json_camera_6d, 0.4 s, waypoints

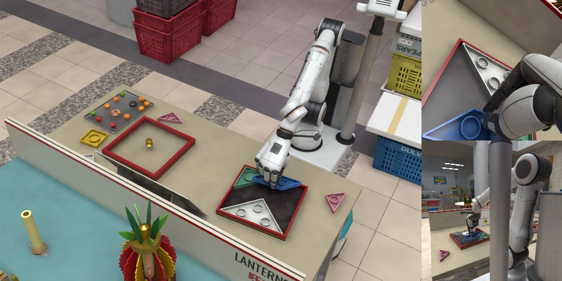R 248 168 1765, 0 75 66, -58 54 -61, 0, tips 21 56 176, 23 74 178, 9 64 89, -14 60 80, -31 59 72. Base. Camera 1348, 2 -75 -66
{"arm": {"position": [0.248, 0.168, 1.765], "rotation": [0.812, 0.384, -0.440, -0.584, 0.537, -0.608], "gripper": 0.000, "thumb": [0.021, 0.056, 0.176], "index": [0.023, 0.074, 0.178], "middle": [0.009, 0.064, 0.089], "ring": [-0.014, 0.060, 0.080], "little": [-0.031, 0.059, 0.072]}, "base": [0.000, 0.000, 0.000]}

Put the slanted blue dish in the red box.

{"arm": {"position": [0.247, 0.171, 1.768], "rotation": [0.811, 0.390, -0.435, -0.585, 0.546, -0.600], "gripper": 0.000, "thumb": [0.023, 0.073, 0.170], "index": [0.026, 0.056, 0.171], "middle": [0.009, 0.063, 0.090], "ring": [-0.014, 0.060, 0.079], "little": [-0.030, 0.059, 0.072]}, "base": [0.000, 0.000, 0.000]}
